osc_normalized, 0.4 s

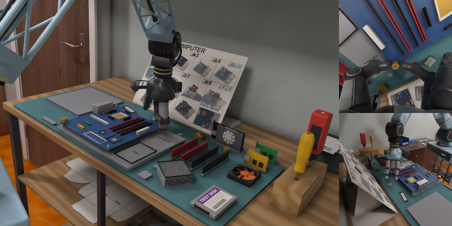R 677 215 43, 3 3 -100, 42 91 4, 23, tips 0 -24 158, 30 122 160, 0 22 160, -30 123 159. Base. Camera 79 -598 514, 57 72 -39, 80 -59 8

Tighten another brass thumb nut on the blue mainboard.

[0.003, 0.002, -0.010, 0.001, -0.006, 0.060, 0.70, 0.000, 0.000, 0.000, 0.000, -0.006, 0.006, 0.000, 0.000, 0.000, 0.000, 0.000, 0.000, 0.000, 0.000, 0.000]
